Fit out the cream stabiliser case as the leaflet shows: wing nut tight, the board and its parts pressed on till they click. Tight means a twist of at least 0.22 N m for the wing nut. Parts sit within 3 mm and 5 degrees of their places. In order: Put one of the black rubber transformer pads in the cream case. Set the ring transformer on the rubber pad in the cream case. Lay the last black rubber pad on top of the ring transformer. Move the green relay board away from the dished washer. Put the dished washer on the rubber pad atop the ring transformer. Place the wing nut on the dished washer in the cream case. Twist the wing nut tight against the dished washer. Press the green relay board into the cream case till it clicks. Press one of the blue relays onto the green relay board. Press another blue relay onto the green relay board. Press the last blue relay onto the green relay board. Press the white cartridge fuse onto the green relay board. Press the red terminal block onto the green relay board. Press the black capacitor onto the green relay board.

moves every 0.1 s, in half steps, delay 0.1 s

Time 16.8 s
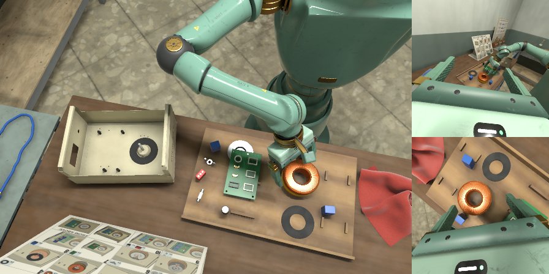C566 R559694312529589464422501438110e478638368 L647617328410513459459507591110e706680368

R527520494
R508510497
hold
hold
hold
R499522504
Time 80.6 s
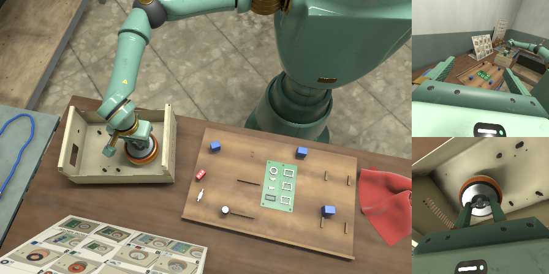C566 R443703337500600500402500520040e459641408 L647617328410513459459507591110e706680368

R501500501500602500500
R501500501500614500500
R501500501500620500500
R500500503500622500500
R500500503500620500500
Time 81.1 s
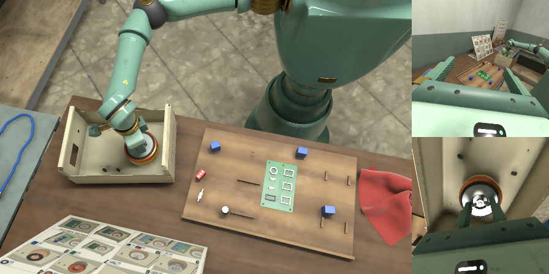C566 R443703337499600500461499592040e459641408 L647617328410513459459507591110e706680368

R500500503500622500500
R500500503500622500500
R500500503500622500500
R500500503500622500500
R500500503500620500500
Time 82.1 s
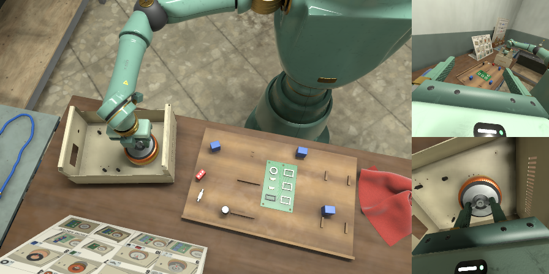C566 R443703337499600500600501492040e459643407 L647617328410513459459507591110e706680368

hold
hold
hold
R502500504501500499515
R502500504501500499512
hold
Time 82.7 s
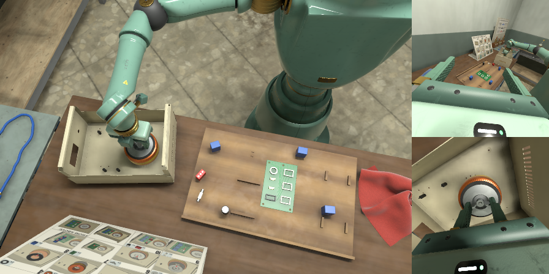C566 R443703337500600500598500481043e459643407 L647617328410513459459507591110e706680368

hold
R500498500500478500500
R500498500500442500500
R500498500500410500500
R500498500500392500500
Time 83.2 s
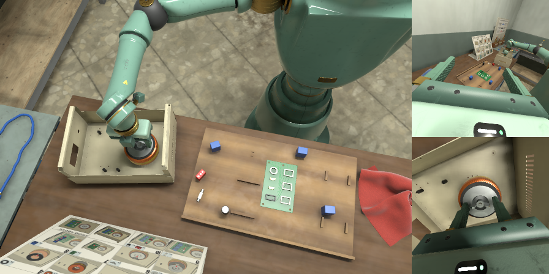C566 R443703337500600501600500500052e459642407 L647617328410513459459507591110e706680368

R501500501500384500500
R500500503500380500500
R499498501499380499500
R500498500499380499500
R500500500499380501500
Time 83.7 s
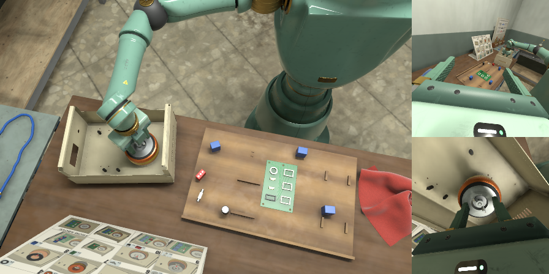C566 R443703338500600501552499585052e459642407 L647617328410513459459507591110e706680368

R501500501499382501500
R499498501500382500500
R499498501500382500500
R500500500500382500500
R501500501500380500500
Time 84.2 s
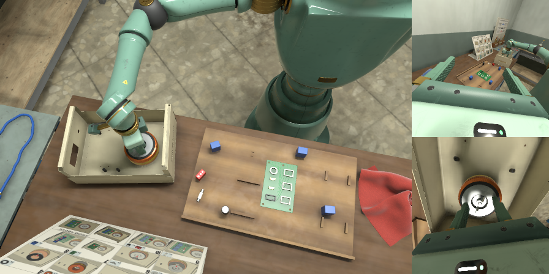C566 R443703338500600501449499586052e459642407 L647617328410513459459507591110e706680368

R500498500500394500500
R500498500500420500500
R500498500500450500494
R501500501500478500500
R500500500500496500494
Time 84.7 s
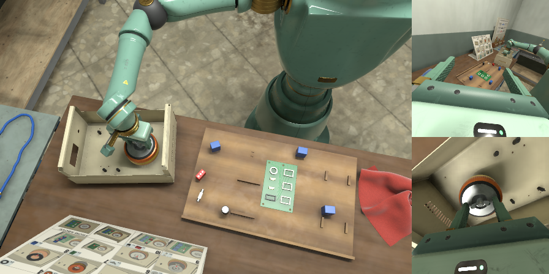C566 R443703337499600501403499522046e459642407 L647617328410513459459507591110e706680368

hold
R501498501499500499494
hold
R501498501500522500494
R501500501500558500500
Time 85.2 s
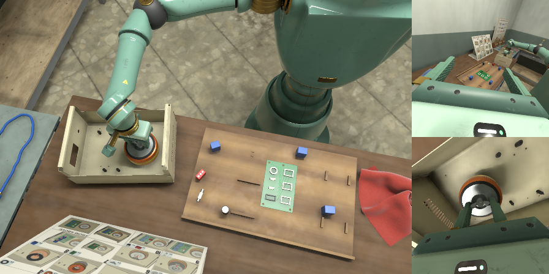C566 R443703337500600500402499520040e459642408 L647617328410513459459507591110e706680368

R501500501500590500500
R500500500500608500500e500496500
R500500500500616500500
R500500500500620500500
R499500501500620500500
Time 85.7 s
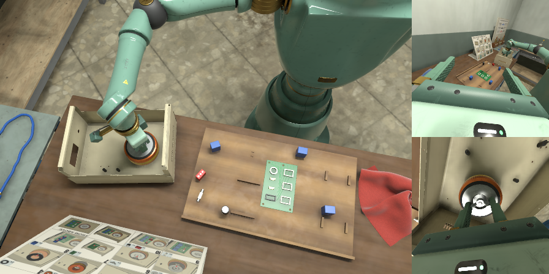C566 R443703337499600500445499583040e459641407 L647617328410513459459507591110e706680368

R500500503500618500500
R500500503500620500500
R500500503500620500500
R500500503500620500500
R500500503500620500500
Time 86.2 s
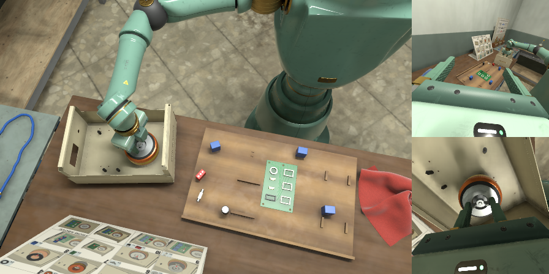C566 R443703337499600501547500588040e459642407 L647617328410513459459507591110e706680368

R500500503500620500500
R500500503500620500500
R502500504500606500500
R502500504500580500500e499494501
R502500504500550500500
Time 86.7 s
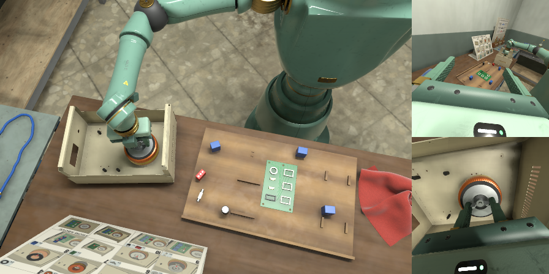C566 R443703337500600500600500504040e459643407 L647617328410513459459507591110e706680368

hold
hold
hold
R502500504501500499514
R502500504501500499512
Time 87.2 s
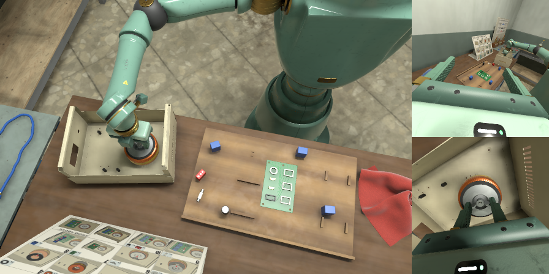C566 R443703337499600500598501482040e459642407 L647617328410513459459507591110e706680368

hold
hold
R501498501500480500500
R501498501500446500500
R499498501500416500500
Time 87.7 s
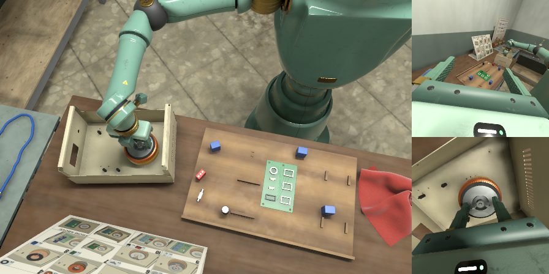C566 R443703337500600501599500486052e459642407 L647617328410513459459507591110e706680368

R499500501500398500500
R500500500499390501500
R500500500499386501500
R500498500500386500500
R500498500500386500500
